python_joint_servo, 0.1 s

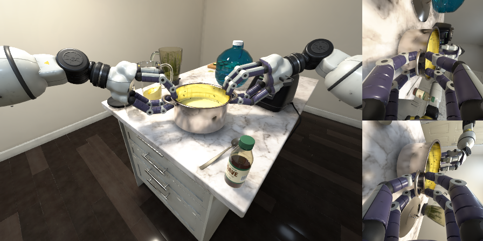R joints 81 63 -61 92 137 -71 -55, 730 -322 130, 10 89 -45, 5 44 89, 16, tips 28 -23 235, 29 19 234, -29 17 233, -29 -24 235. L joints 109 37 -102 97 -29 34 -53, 733 -59 128, 7 -90 -42, 4 -42 91, 16, tips 29 19 233, 29 -22 232, -29 -24 232, -29 20 231. Torso joints 445. Camera 164 -14 415, 80 -13 -58, -16 -99 0
right.servo_j([1.410, 1.096, -1.070, 1.610, 2.399, -1.245, -0.963])
right.gripper.move(0.016)
right.move_thumb(0.028, -0.023, 0.235)
right.move_index(0.029, 0.019, 0.234)
right.move_middle(-0.029, 0.017, 0.233)
right.move_ring(-0.029, -0.024, 0.235)
left.servo_j([1.904, 0.637, -1.773, 1.696, -0.507, 0.602, -0.923])
left.gripper.move(0.016)
left.move_thumb(0.029, 0.019, 0.233)
left.move_index(0.029, -0.022, 0.232)
left.move_middle(-0.029, -0.024, 0.232)
left.move_ring(-0.029, 0.020, 0.231)
torso.move(0.445)

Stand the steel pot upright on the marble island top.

right.servo_j([1.408, 1.093, -1.073, 1.606, 2.398, -1.257, -0.969])
right.gripper.move(0.001)
right.move_thumb(0.029, 0.000, 0.225)
right.move_index(0.029, -0.010, 0.220)
right.move_middle(-0.029, -0.009, 0.221)
right.move_ring(-0.029, 0.010, 0.220)
left.servo_j([1.917, 0.633, -1.790, 1.697, -0.516, 0.603, -0.915])
left.gripper.move(0.001)
left.move_thumb(0.029, 0.008, 0.229)
left.move_index(0.029, 0.007, 0.217)
left.move_middle(-0.029, 0.007, 0.217)
left.move_ring(-0.029, 0.004, 0.226)
